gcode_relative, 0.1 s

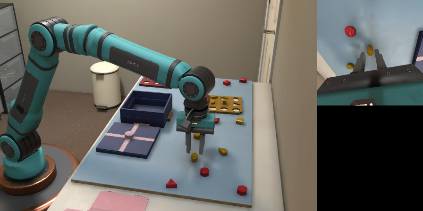R 891 -126 52, 0 0 -100, -99 -16 0, 28. Base. Camera 1129 -1039 695, -32 83 -46, 93 36 -1

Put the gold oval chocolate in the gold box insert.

G91 G1 X-0.8 Y0.2 Z-5.0
